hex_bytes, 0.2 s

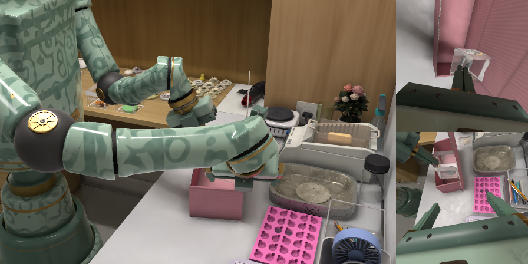R 88 470 690, 7 74 66, 99 1 -11, 110. L 27 520 889, 44 89 -6, 89 -45 -12, 2. Camera 684, 0 47 88, 100 0 0

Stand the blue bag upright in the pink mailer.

80080080080080080000081273B9328918007F4FF9
